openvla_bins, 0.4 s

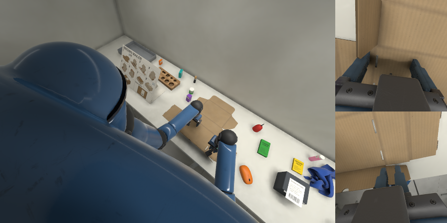R 276 227 783, 1 48 88, 72 60 -34, 18. L 185 68 969, 6 44 90, 72 60 -34, 91. Base. Camera 890, 0 -50 -87

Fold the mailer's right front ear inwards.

100 183 113 127 126 129 0 128 131 133 128 128 128 250 128 128 128
